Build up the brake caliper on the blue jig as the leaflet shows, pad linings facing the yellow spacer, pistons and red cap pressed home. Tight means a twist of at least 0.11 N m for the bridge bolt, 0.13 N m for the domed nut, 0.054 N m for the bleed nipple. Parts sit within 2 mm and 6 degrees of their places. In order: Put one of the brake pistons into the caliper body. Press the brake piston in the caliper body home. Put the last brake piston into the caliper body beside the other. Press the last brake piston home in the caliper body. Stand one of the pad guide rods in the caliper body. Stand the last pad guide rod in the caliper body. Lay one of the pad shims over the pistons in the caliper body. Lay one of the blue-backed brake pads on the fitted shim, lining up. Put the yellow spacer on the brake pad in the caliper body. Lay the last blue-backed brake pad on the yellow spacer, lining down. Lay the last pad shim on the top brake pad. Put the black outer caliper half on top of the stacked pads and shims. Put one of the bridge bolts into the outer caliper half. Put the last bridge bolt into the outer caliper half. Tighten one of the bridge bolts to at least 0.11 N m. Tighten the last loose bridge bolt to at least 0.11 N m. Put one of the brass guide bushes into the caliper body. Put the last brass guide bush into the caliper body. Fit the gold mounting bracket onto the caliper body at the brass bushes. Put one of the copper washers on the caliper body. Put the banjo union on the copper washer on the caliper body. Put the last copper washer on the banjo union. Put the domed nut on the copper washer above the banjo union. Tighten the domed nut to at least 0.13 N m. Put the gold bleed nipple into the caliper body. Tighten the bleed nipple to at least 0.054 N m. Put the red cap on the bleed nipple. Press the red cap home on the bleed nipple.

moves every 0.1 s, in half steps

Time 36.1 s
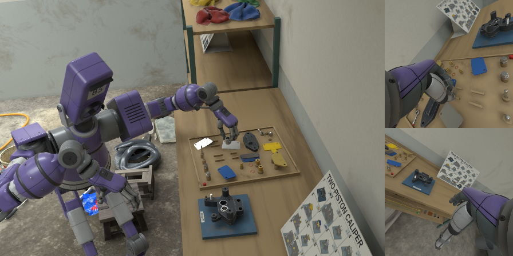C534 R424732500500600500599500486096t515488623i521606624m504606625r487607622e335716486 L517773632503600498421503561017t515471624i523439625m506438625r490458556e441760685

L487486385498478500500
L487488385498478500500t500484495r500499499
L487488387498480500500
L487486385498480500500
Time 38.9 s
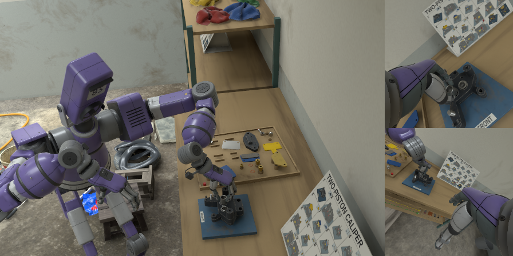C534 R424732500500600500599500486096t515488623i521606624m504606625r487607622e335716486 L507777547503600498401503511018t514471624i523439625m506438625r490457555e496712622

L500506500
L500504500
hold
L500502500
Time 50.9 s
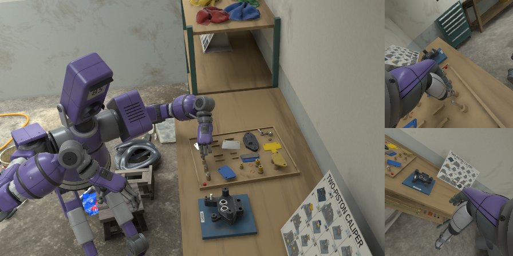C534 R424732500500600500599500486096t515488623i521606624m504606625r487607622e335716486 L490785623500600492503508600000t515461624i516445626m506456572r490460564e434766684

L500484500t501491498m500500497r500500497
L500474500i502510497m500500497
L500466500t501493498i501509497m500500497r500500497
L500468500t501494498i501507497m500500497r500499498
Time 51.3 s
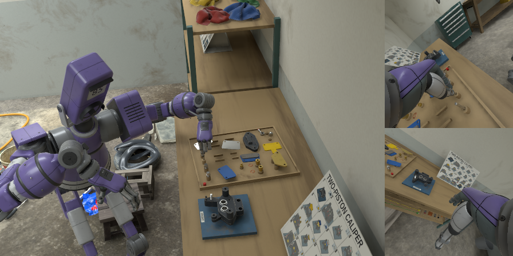C534 R424732500500600500599500486096t515488623i521606624m504606625r487607622e335716486 L490781623500600492503508600000t515461625i516445626m506456568r490460561e436765684

L500480500i501507498m500500499
L502490500r500499500
Lm500500501
L500498500
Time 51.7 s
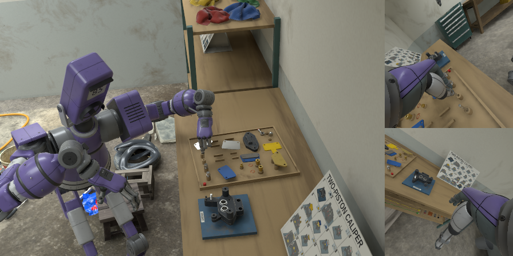C534 R424732500500600500599500486096t515488623i521606624m504606625r487607622e335716486 L490778623500600492503508600000t515461625i516445626m506456567r490459560e438764684

hold
hold
hold
L501480494500498500500
L503460488500496500500
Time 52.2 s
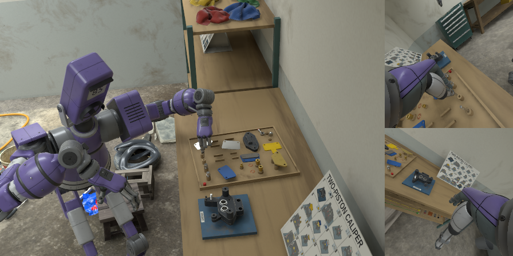C534 R424732500500600500599500486096t515488623i521606624m504606625r487607622e335716486 L490775622500600492502508600000t515461625i516445626m506456568r490459560e438763684

L508456469500492500500e532476502
L514466448500486500500
L520476425500480500500
L524484409500476500500
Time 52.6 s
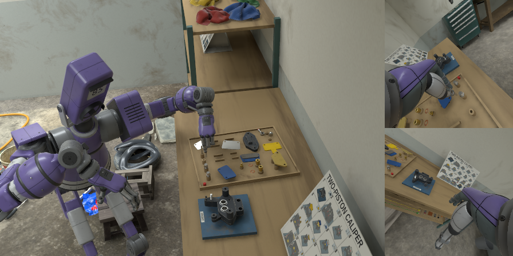C534 R424732500500600500599500486096t515488623i521606624m504606625r487607622e335716486 L493768610500600492491508599000t515461625i516445626m506456568r490459560e447758684

L527488400500474498500
L528488398500474498500
L528486396498474498500t502492498i501508497
L528486396498472500500m500500499
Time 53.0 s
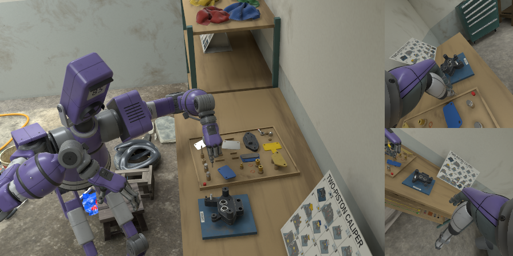C534 R424732500500600500599500486096t515488623i521606624m504606625r487607622e335716486 L499766589502600493473507596000t515462625i516446626m506456568r490459560e462750678

L528488396498472498500t502491498i501509497r500500499
L528488396500472498500m500499498
L528488396500472498500t500492498
L528488396498472498500i501507498r500499499
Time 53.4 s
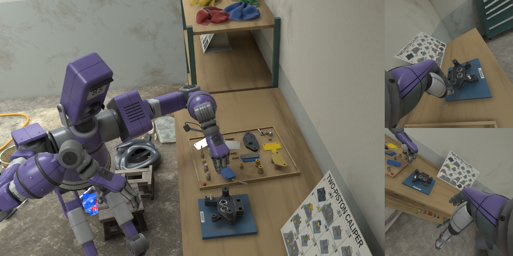C534 R424732500500600500599500486096t515488623i521606624m504606625r487607622e335716486 L505763568504600494454507589000t515459625i516448626m506455566r490459559e480737666

L528488396498472498500
L528486398498472500500
L529488400500474500500t501493497
L528496408500476498500e533442404
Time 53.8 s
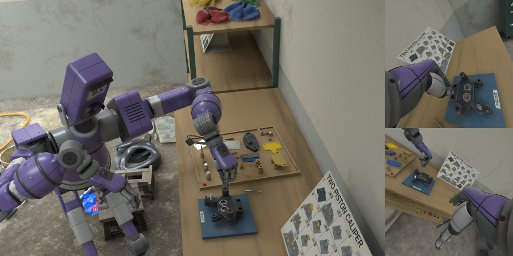C534 R424732500500600500599500486096t515488623i521606624m504606625r487607622e335716486 L510761547504600494439507579000t515459625i516448626m506455566r490458558e491720647

L523520419500478498500t501495498i501505498e524462413
L519542435500482498500m500501501r500501501e518482425
L514550460
L506542483498496498500i501504499m500501502r500501502
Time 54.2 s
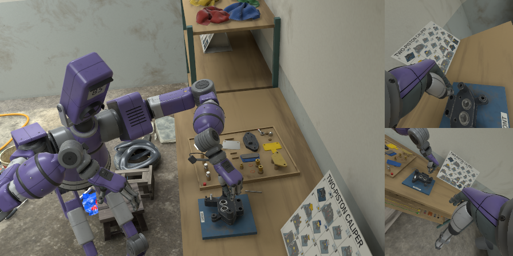C534 R424732500500600500599500486096t515488623i521606624m504606625r487607622e335716486 L514768535506600495431507572000t515459624i517448625m506456567r490458559e495714632

L502532498
L500516500m500500501
L502506500t500496498
hold
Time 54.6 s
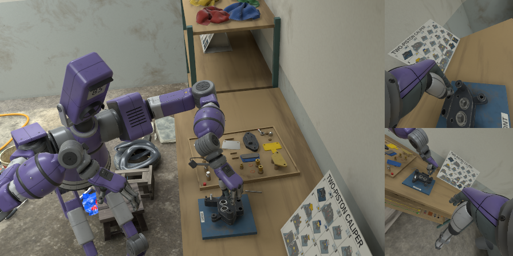C534 R424732500500600500599500486096t515488623i521606624m504606625r487607622e335716486 L514771535506600494431508572000t515459624i517448626m506456568r490459560e495716631

hold
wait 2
Lt500497499i500501499
Lt499509502i498486503m500500501
Lt500526503i498469503m500500503r500500502
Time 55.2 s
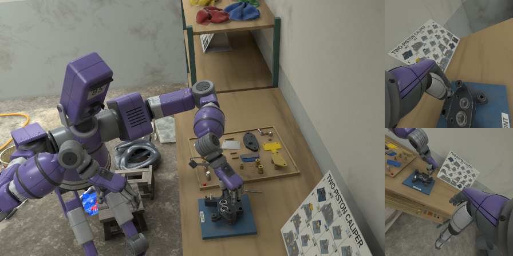C534 R424732500500600500599500486096t515488623i521606624m504606625r487607622e335716486 L514771535506600494431508572000t515463625i516441627m506456568r490459560e495716631

Lt500542502i498456500m500500505r500501504
Lt501544498i500461496m500500505r500501505
Lt500531496m500500502r500501504
Lt500516496i500487496m500500502
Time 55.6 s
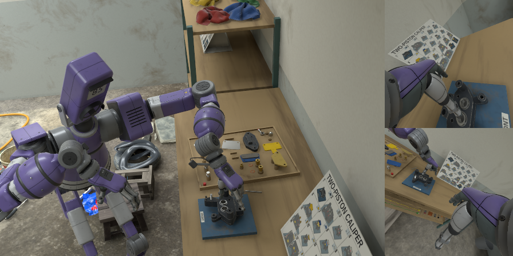C534 R424732500500600500599500486096t515488623i521606624m504606625r487607622e335716486 L514771535506600494431508572066t515509624i515399625m506457573r490460565e495716631

hold
hold
hold
hold
L502482504502502500500t500494501i500502500
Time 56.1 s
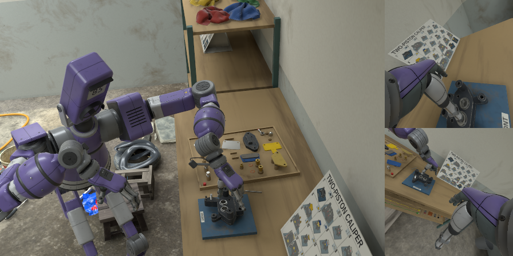C534 R424732500500600500599500486096t515488623i521606624m504606625r487607622e335716486 L514771535506600495431508572070t515512623i515398625m506457574r490460566e495716631

L505466509504506498500t500488502i500507501
L515472522505514493500t500485501i500511500
L524496537509524489500t500487497
L536520552512534484500t500489492
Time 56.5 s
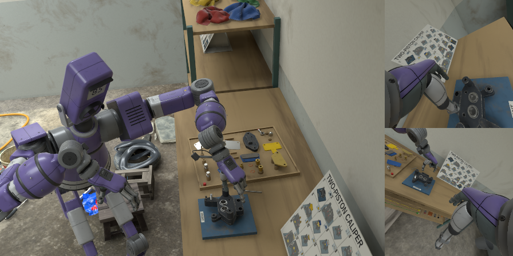C534 R424732500501600500599500486096t515488623i521606624m504606625r487607622e335716486 L518768541511599498441508580047t515495623i515411626m506457574r490460566e494716636

L541534560514542482500t500488485i500505491
L544540567512546479500t501490485i501510483
L544540567509546477500t501490489i501511483
L545542571509546475500t501489495i501509489
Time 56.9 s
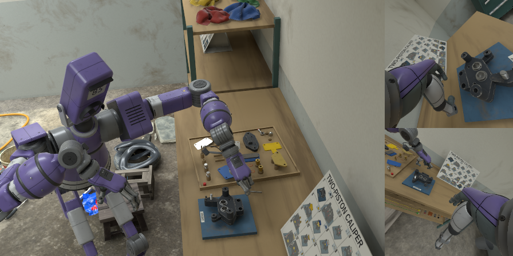C534 R424732500501600500599500486096t515488623i521606624m504606625r487607622e335716486 L527776555527596500471508595028t516482607i516422609m506457574r490460566e491723648

L545542571509546475500t501490498i501510497
L545542571505546475500t501489500i501511500
L544542569503546473500t501493500i501512500
L542540568501544474500i501505500
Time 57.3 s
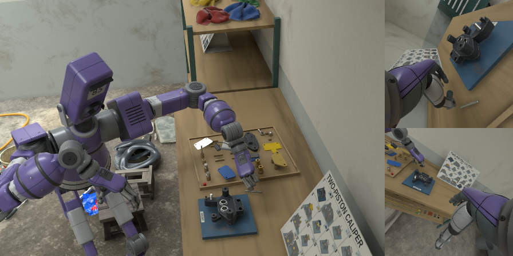C534 R424732500501600500599500486096t515488623i521606624m504606625r487607622e335716486 L537784569542590492504507600010t517471607i517435608m506457574r490460566e485731660

L537538560499540476500i501505500
L529536545500530482500t499505499i500502499
L517534526501518490500t500503499i501505499m500500497r500499498
L507524511502508496500t500499500i500501500m499500500r500500501
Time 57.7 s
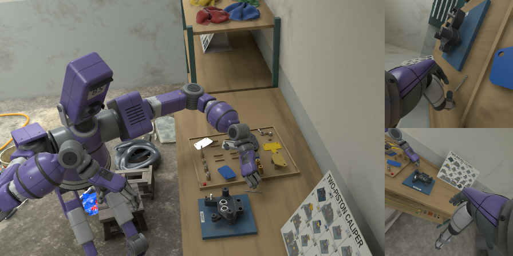C534 R424732500500600500599500486096t515488623i521606624m504606625r487607622e335716486 L542791577549586483522506597011t517473606i518439607m506457573r490459565e482735664

L502514504500504498500m500500501r500500501
Lt500496500m500500502
L500502500t500499499i500502499m500499500r500500499
Lt500498500i499500500r500500499
Li500499500
Li500499500m500500501
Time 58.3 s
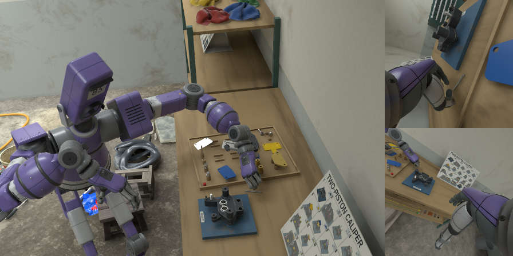C534 R424732500500600500599500486096t515488623i521606624m504606625r487607622e335716486 L542792577550585483524506597007t517468607i518438608m506456574r490460566e482735664

Lr500500501
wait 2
L497508490
L494518483500500498500
L492524487
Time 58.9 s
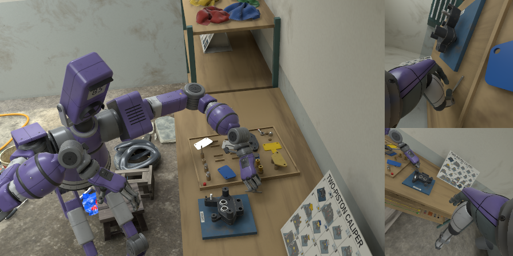C534 R424732500500600500599500486096t515488623i521606624m504606625r487607622e335716486 L542795575550585483524506597006t517468607i518438607m506456574r490460566e483734663

L491526495
L492528501
L494526503
L496518502
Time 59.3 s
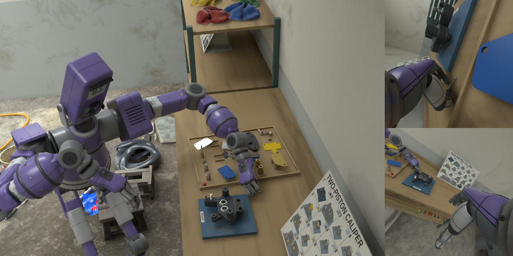C534 R424732500500600500599500486096t515488623i521606624m504606625r487607622e335716486 L540799575551585483524506597006t516468606i518438607m506456574r490460566e483734662

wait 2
Lt502501501i500500501
Lt502498501i500502501
Lt501496501i500504501
Li500504501
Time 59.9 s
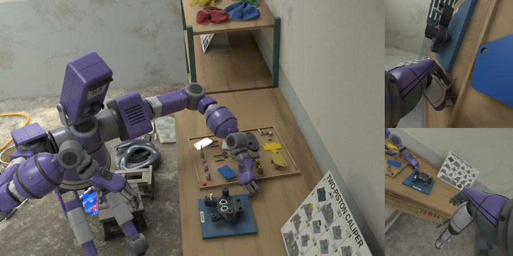C534 R424732500501600500599500486096t515488623i521606624m504606625r487607622e335716486 L540799574550584482524506597003t516466606i518439608m506456574r490460566e483734662

Li500505500
Lt501498500i501505500
Li501505500
Lt501504500i501505500
